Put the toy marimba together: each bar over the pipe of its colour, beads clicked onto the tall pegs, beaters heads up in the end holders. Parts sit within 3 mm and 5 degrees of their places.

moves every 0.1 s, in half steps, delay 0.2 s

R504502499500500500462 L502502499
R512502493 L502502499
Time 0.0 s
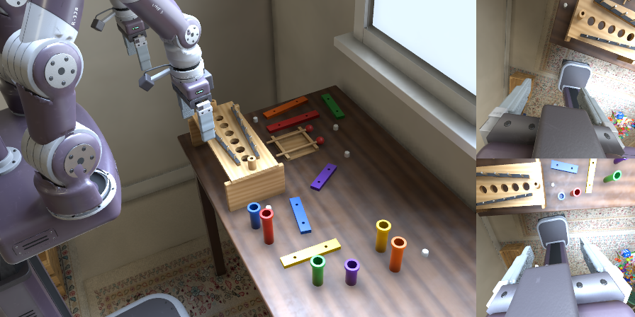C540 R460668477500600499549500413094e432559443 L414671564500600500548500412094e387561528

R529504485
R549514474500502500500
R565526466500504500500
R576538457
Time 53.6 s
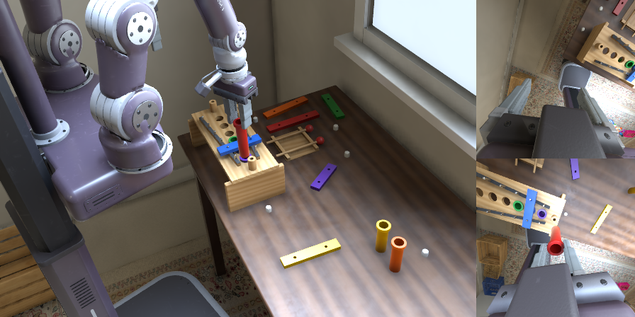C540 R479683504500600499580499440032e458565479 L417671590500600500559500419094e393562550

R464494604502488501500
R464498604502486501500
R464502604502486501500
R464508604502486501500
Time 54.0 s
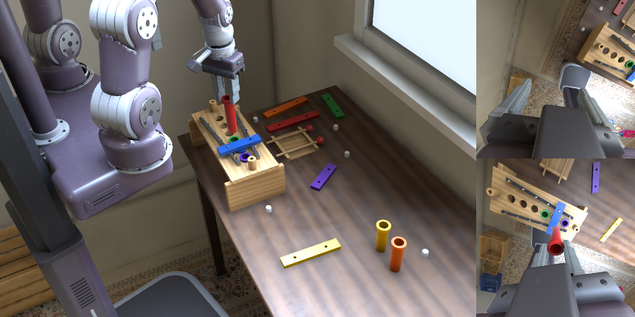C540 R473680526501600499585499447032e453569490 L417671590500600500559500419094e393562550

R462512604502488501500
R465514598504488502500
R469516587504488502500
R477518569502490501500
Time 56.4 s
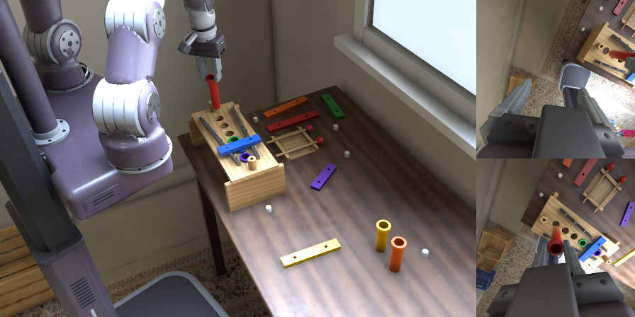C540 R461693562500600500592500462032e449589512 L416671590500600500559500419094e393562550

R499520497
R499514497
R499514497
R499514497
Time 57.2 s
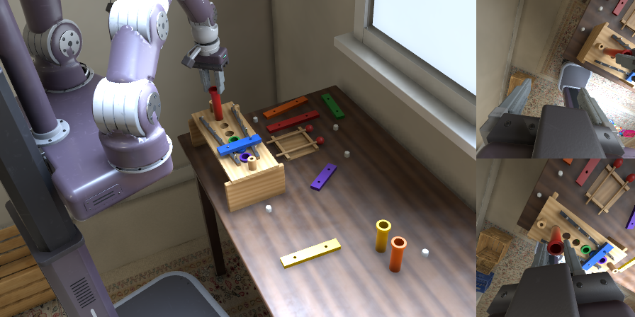C540 R462701562500600500592500462032e450595514 L417671590500600500559500419094e393562550

R500554496
R501570498
R501580498
R499578497
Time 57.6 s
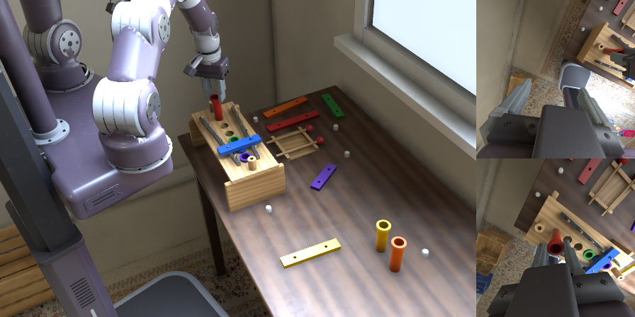C540 R462711562500600500592500462032e451602517 L416671590500600500559500419094e393562550

R500558496
R499534497
R501518498
R499510497
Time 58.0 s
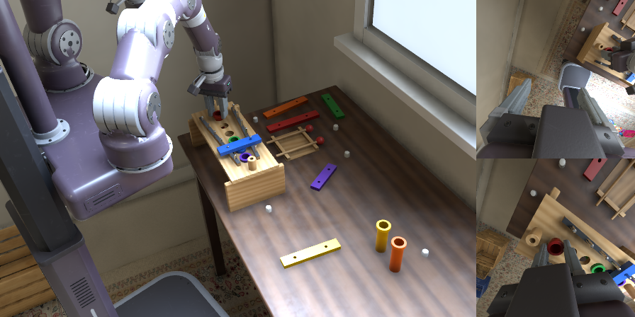C540 R462723562500600500592500462032e451611520 L417671590500600500559500419094e393562550

R501504498
hold
hold
hold
R499502497500500500524
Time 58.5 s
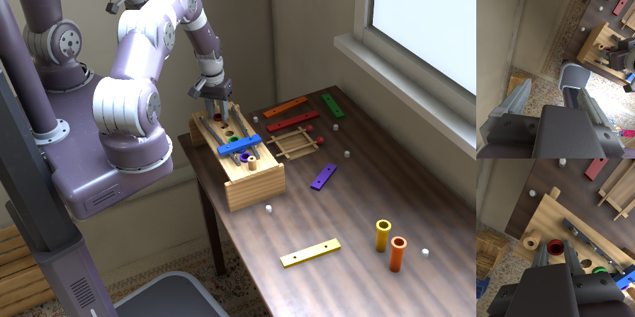C540 R462725562500600500592500462032e452613520 L416671590500600500559500419094e393562550

hold
hold
hold
R499494497
R499482497
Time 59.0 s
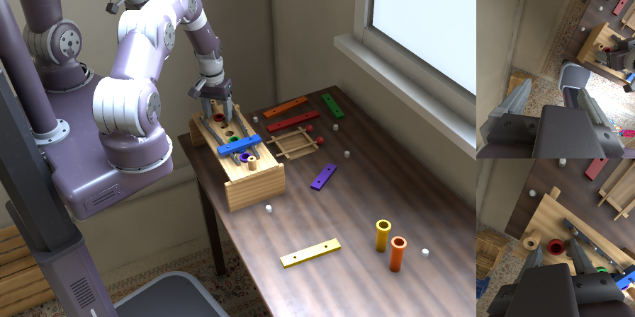C540 R462725562500600500592500462056e452613520 L416671590500600500559500419094e393562550

R501464498
R501450498
R511450485
R532462461500498500500
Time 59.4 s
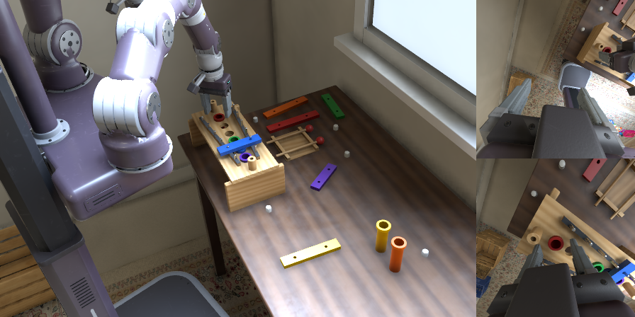C540 R462718562500600500592500462056e451607519 L416671590500600500559500419094e393562550

R554478438500496500500
R570488423500494500500
R575496415498494499500
R579498412498494499500
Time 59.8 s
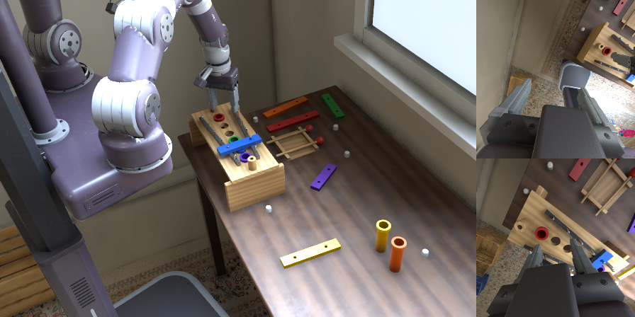C540 R472712551500600501593500464056e458598512 L417671590500600500559500419094e393562550

R579500412498494499500
R579502412498494499500
R579504412498494499500
R579504412
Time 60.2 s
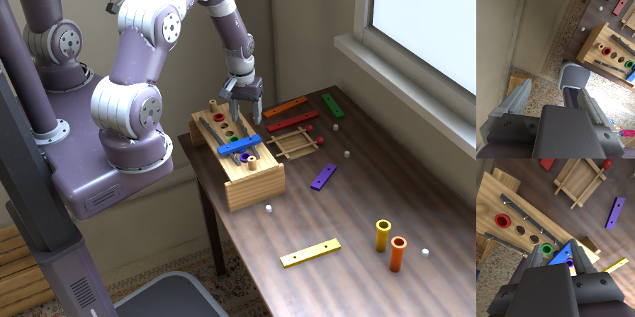C540 R488711534500600500595500468056e469594504 L416671590500600500559500419094e393562550

R579504412498494499500
R579506412499494497500
R580508410499494497500
R579508412498494499500
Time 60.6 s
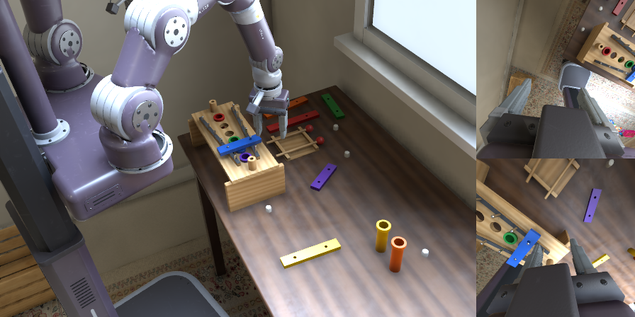C540 R504712516500600500596501472056e481593493 L417671590500600500559500419094e393562550

R579508412498494499500
R579508412499494497500
R579508412499494497500
R578510414498494499500
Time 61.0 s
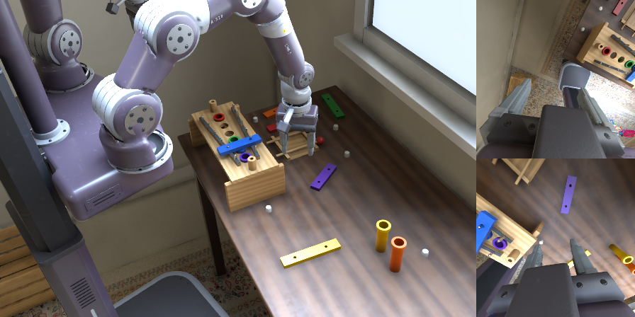C540 R520713498500600501597501476056e492594481 L417671590500600500559500419094e393562550

R578512414498494499500
R578512414
R581514413499494497500
R579516412499494497500
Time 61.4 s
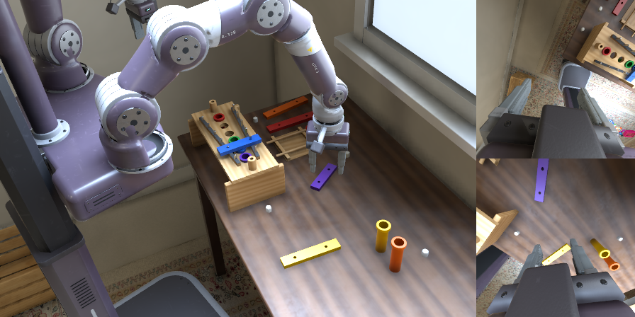C540 R536715480499600500598501480056e501599468 L417671590500600500559500419094e393562550

R578518414499494497500
R577522416499494497500
R570524423498494499500
R555526437
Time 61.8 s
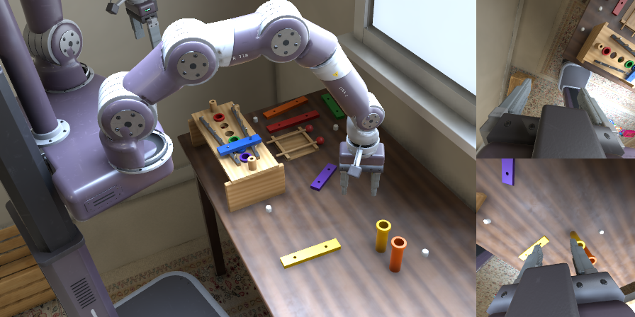C540 R552718462499600501599501484056e508608456 L417671589500600500559500419094e393562550

R539526454499498497500
R523522473499498497500
R510516487
R503510497
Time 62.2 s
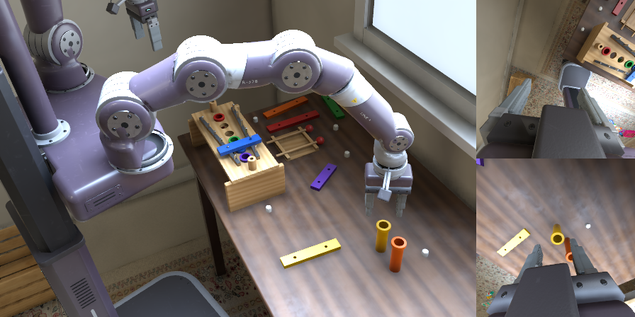C540 R561723452499600500599501486056e511617450 L417671589500600500559500419094e393562550

hold
R500502500
hold
hold
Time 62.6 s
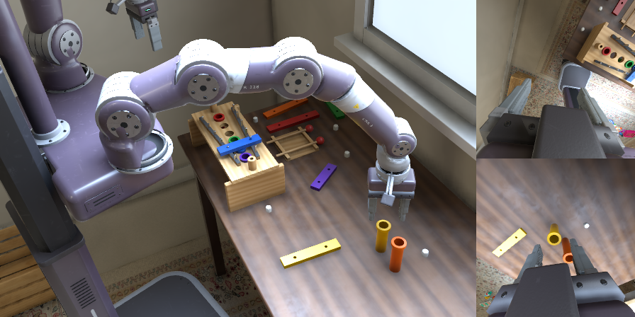C540 R561724452500600500599500487056e511619450 L417671589500600500559500419094e393562550

hold
hold
R497500501
R497500503
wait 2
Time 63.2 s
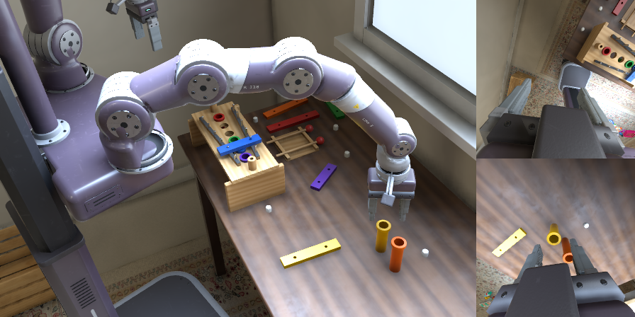C540 R561724452500600500599500487056e511619450 L417671589500600500559500419094e393562550

hold
R497512503
R493524506
R493534506
R496536505
